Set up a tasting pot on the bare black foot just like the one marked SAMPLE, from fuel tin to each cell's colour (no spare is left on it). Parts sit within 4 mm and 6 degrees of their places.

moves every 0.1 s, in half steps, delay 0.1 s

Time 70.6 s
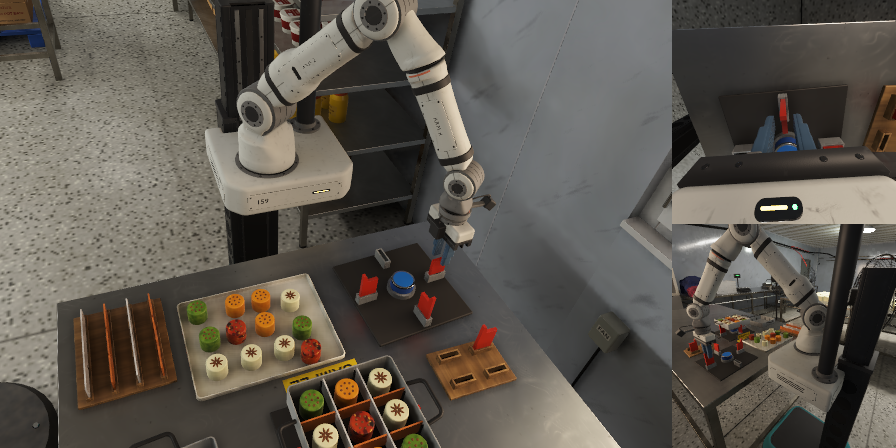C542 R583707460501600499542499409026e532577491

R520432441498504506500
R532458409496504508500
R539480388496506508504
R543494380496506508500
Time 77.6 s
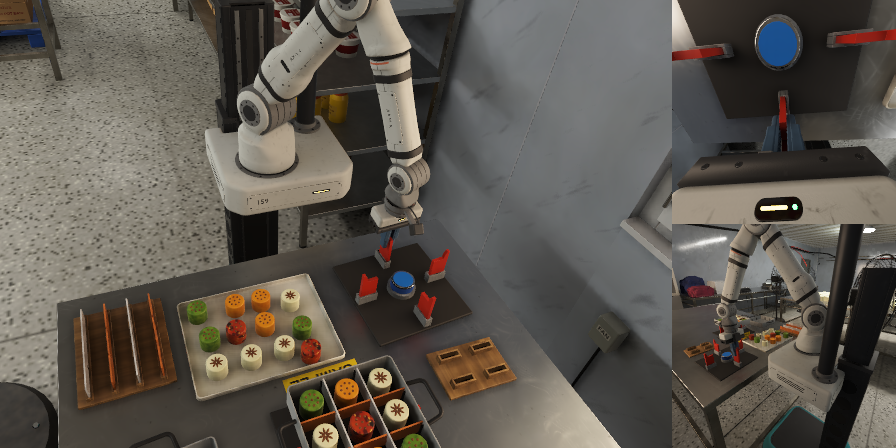C542 R552712471495599512409501458007e521571490

hold
R500498500502500502500
R498492502
R498490502504498502500
R496490502
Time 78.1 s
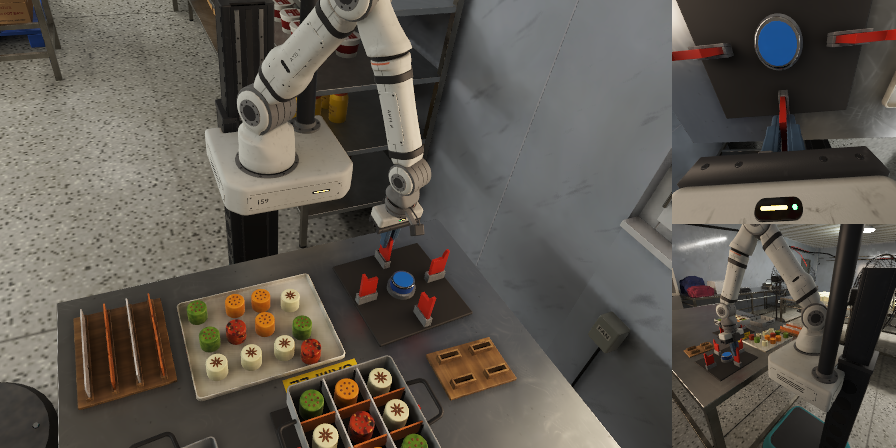C542 R551712471494599514409500458007e521571490

R498494502502500502500
hold
hold
hold
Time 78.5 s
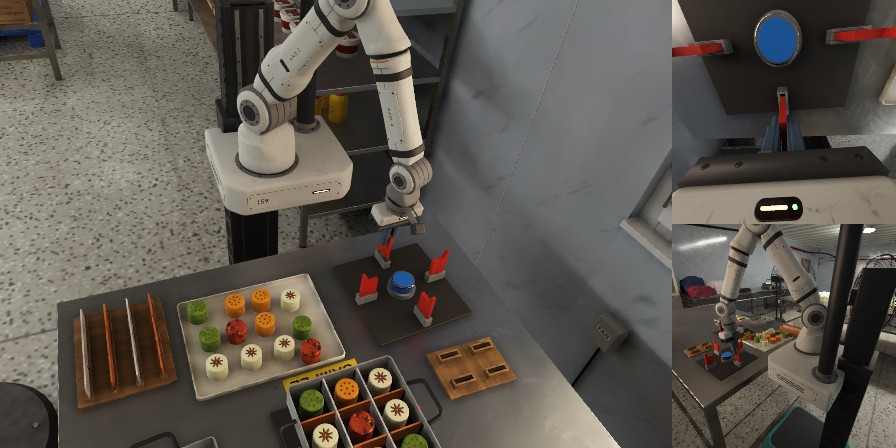C542 R551711472493599515409500458007e521571490

hold
R500506500
R500512500
R500520500
R500524500498500500500
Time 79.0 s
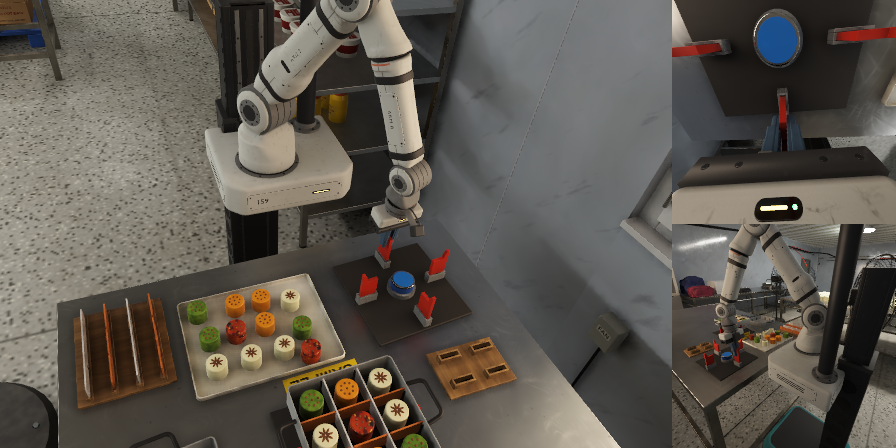C542 R551713472493599515409500458007e523572489

R500526500
R498524500
R500514500
hold
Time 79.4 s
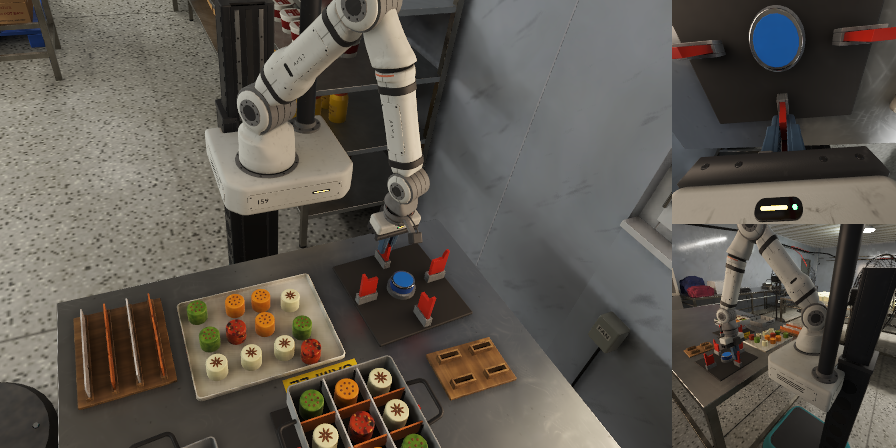C542 R551718472493599514409500458007e526575487

hold
R500502500500500500518
hold
hold
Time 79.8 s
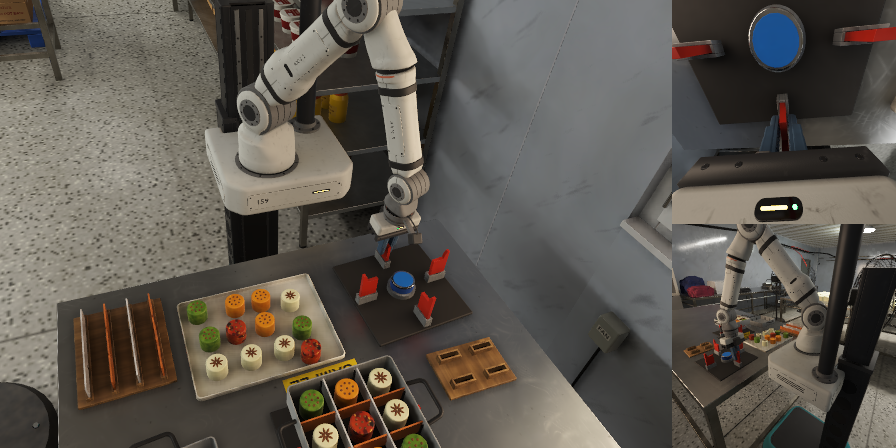C542 R551719472493599514409499457020e526575486

hold
hold
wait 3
R500484500
R500464500
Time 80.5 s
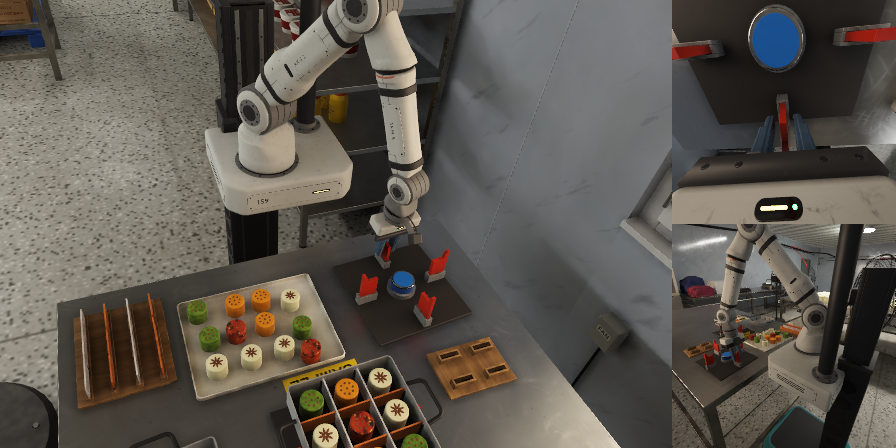C542 R551717472493599514409500458025e525574487

R498440500
R496426496
R483422477500510498500
R464430453498522498500
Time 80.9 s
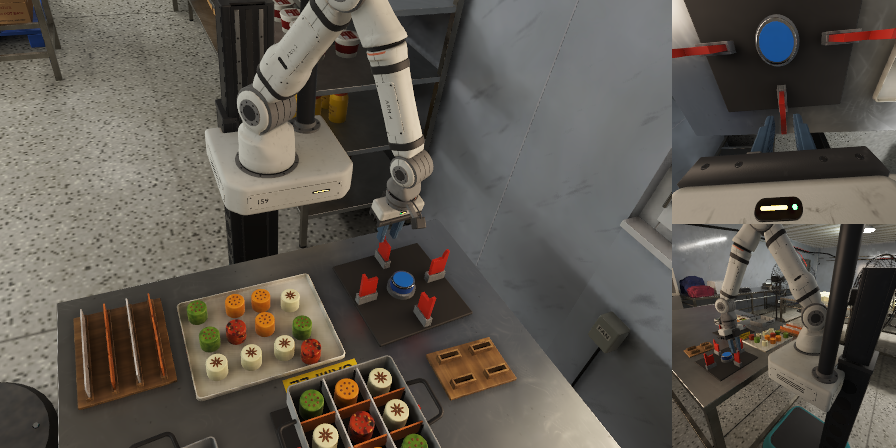C542 R550703470494599514408500460025e514566493

R443454426498530500500
R430478407498532500491
R424492395498534500500
R420498393496534500500
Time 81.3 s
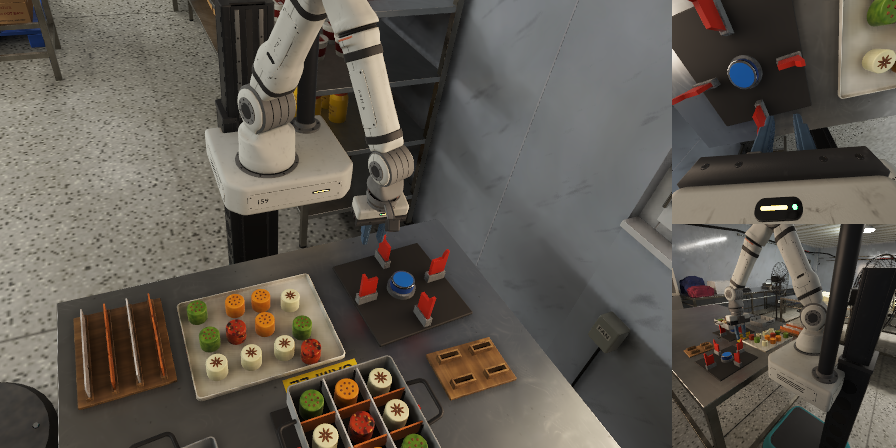C542 R535696451498599514401501483025e503564488

R420500395494532502500
R420502395494532502500
R420502393496534502500
R420502393496534502500
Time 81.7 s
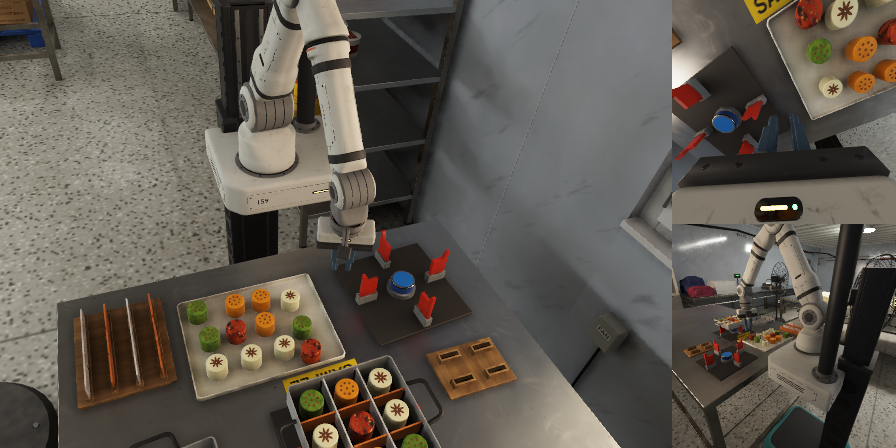C542 R518696429501599511400500508016e495566478

R420502393496534502500
R420502395496532502500
R420502393494532502500
R420502393494534502500
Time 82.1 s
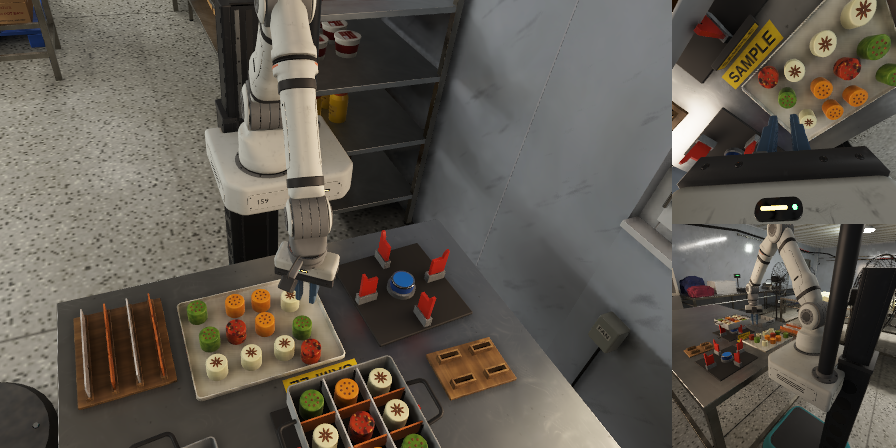C542 R500696407502600508405500532016e487572467

R422500393496534502500
R420502395496534502500
R420502395496534502500
R420502395496532502500
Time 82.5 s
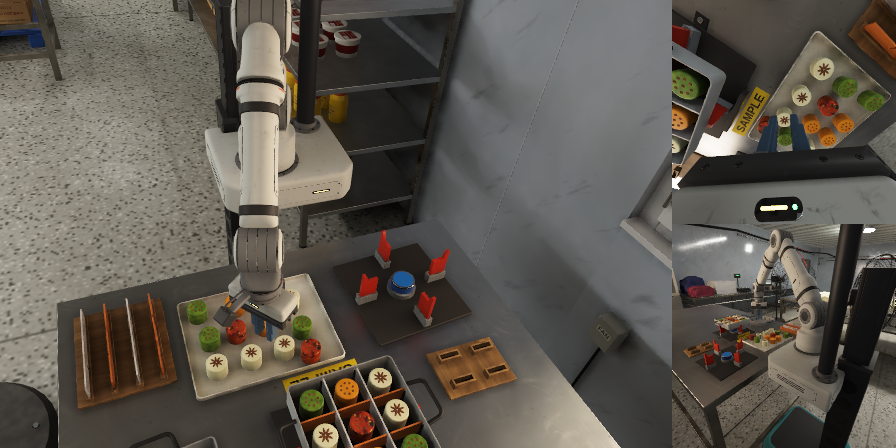C542 R482696384503600506417500555016e478581455

R420506393496532504500
R420510395496534504500
R422516395496534502500
R422524397496534502500
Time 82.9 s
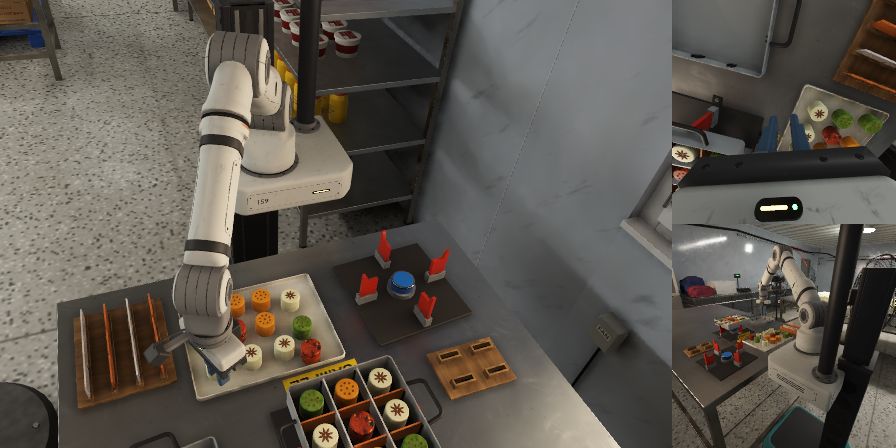C542 R465698362502600503433499574016e470596443

R426538403496532504500
R436550415496530504500
R453556440496524502500
R472556463496518502500
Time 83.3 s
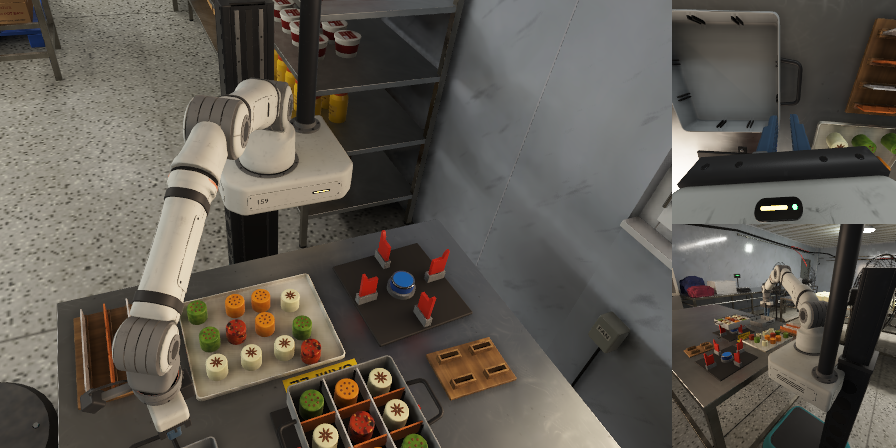C542 R450707345501600501451499587016e463619431

R489542482498512502500
R498526494498506502500
hold
R502502500500502500500
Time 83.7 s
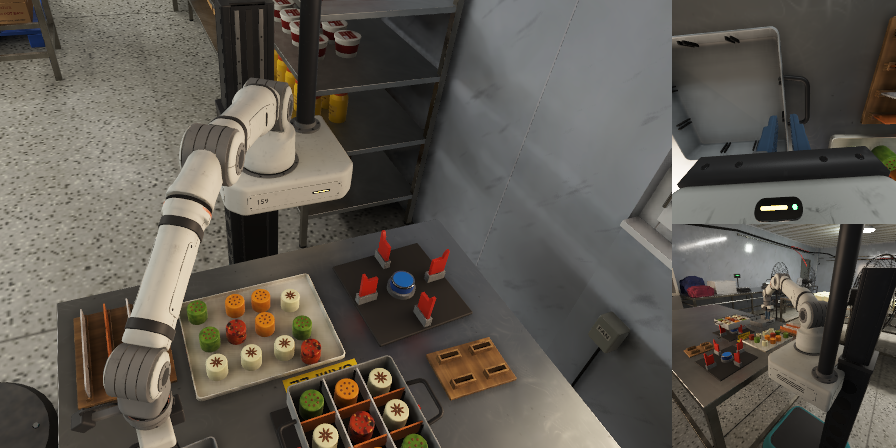C542 R449714343499600500456499590016e462625430

hold
hold
R498510502
R496522502498498500500
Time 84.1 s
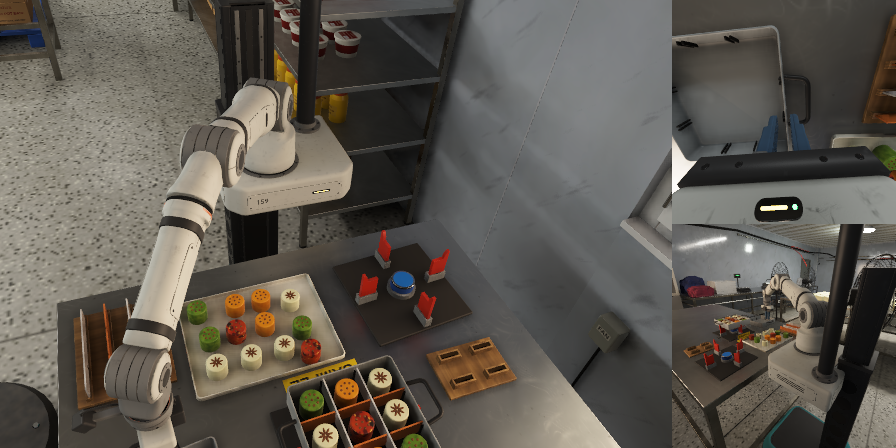C542 R449714342500600501457499590016e462626429

R494536502
R496542500
R498544500
R500542500
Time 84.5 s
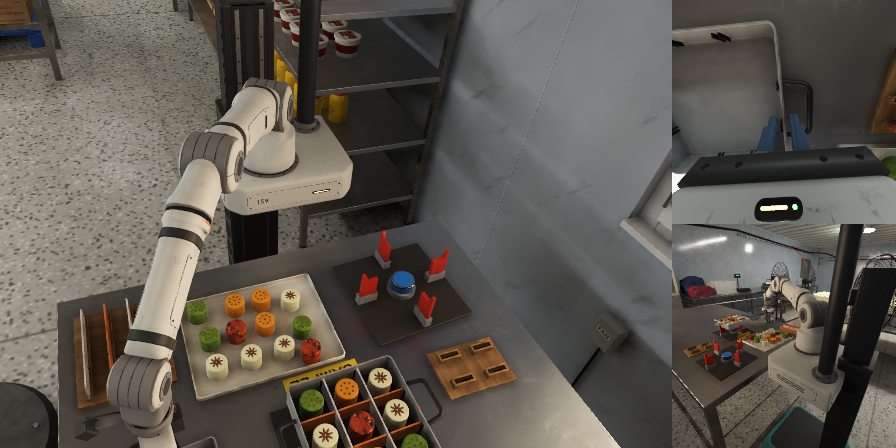C542 R448723342500600500456500590016e461630428

R500536502
R500528500
R500516500
hold
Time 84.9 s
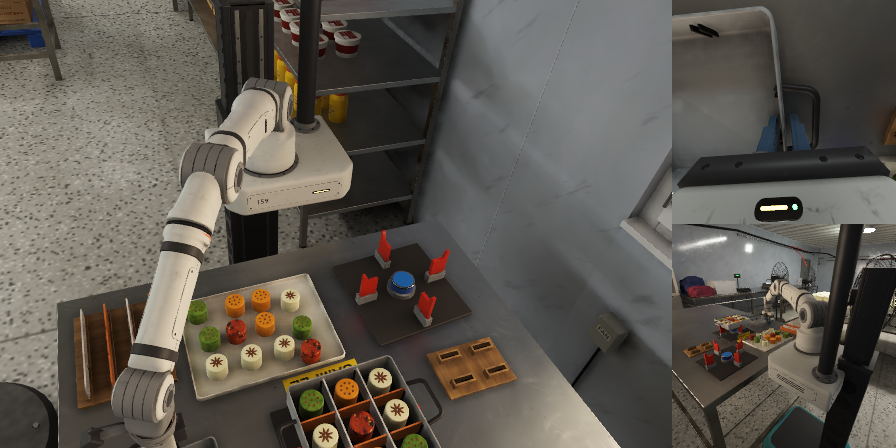C542 R448729343500600500456500590016e461634427

hold
R500498500500500500483
hold
hold
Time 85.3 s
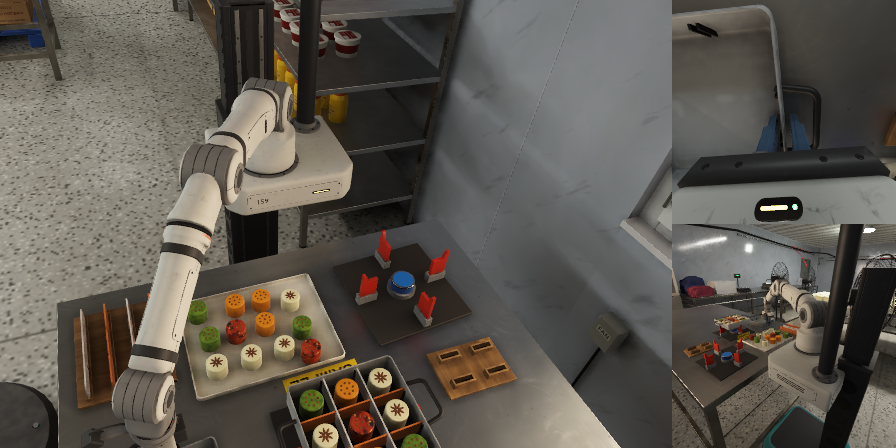C542 R448729343500600500456500590012e461634427

hold
hold
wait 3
R500486500
R500470500
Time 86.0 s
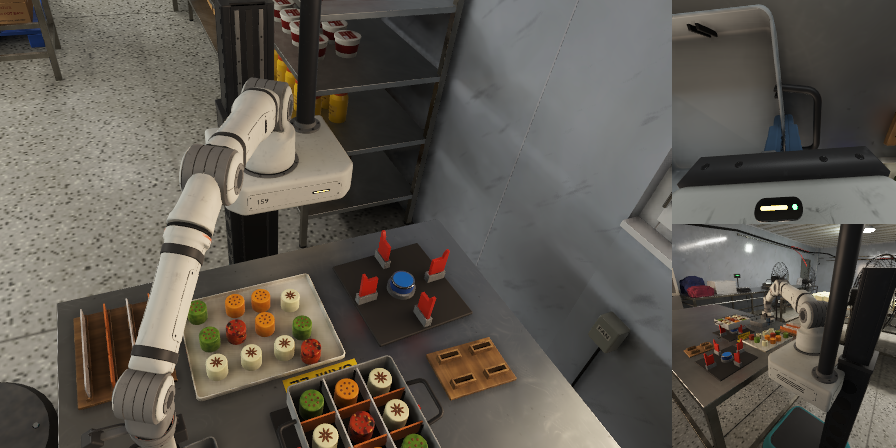C542 R448729343499600500456500590003e461634427

R500446500498494498500
R502426500494486498500
R506398506494480498500
R512380511496474498500
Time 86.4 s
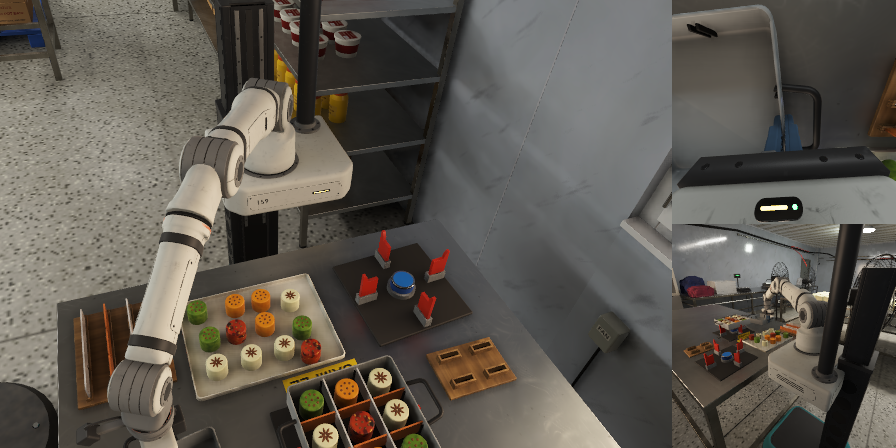C542 R448718343499600502450498586003e462624430

R521374521496470498500
R531378535496470498500
R542386548496470498500
R553396562496470498500
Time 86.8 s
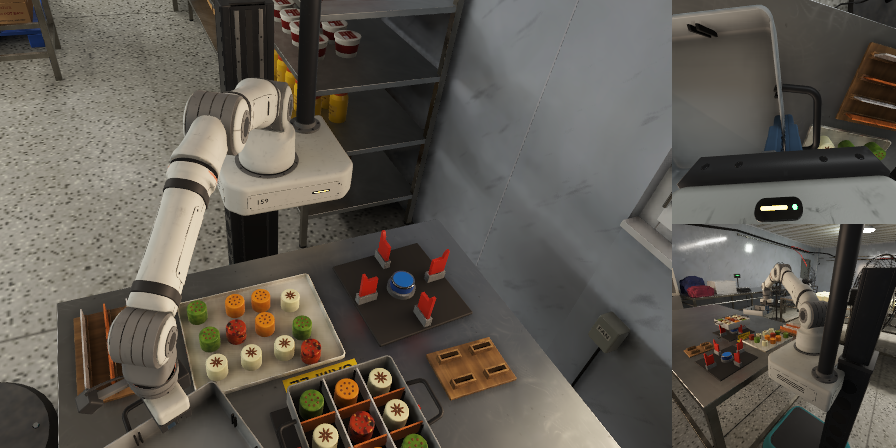C542 R454693349499600501431498573003e466603438

R563412573496470496500
R571428581498470496500
R578444589498470496500
R580458593498470496500
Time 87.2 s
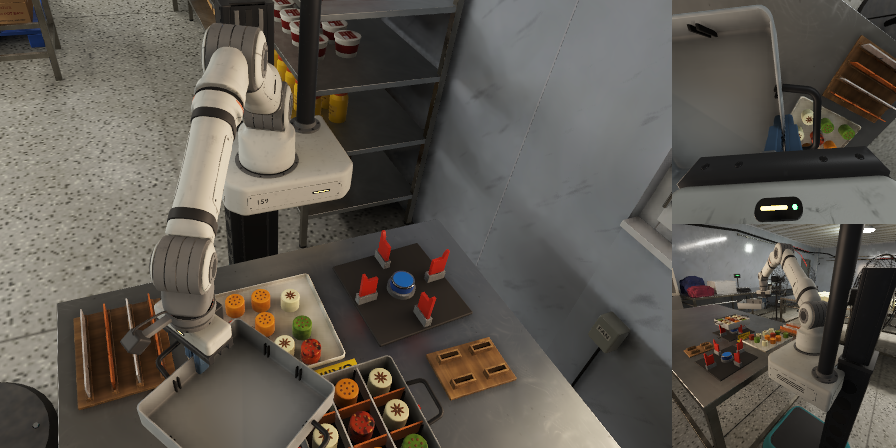C542 R468676365498600501416498554003e474582454

R582470597498470496500
R584480599498470496500
R584488599500470496500
R584492599500470496500
